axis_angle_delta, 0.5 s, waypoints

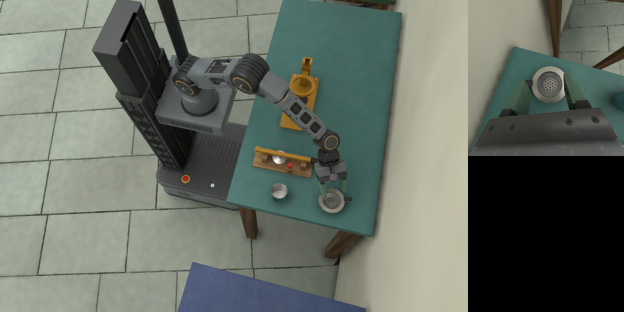R 641 -264 111, 34 -63 -70, -89 -46 -1, 58. Base. Camera 524 -729 1416, -18 36 -92, 96 26 -9

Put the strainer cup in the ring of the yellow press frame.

position: 5.6 -0.3 -3.4; rotation: -0.36 -0.02 -0.93 11.2
base: 0.0 0.0 0.0
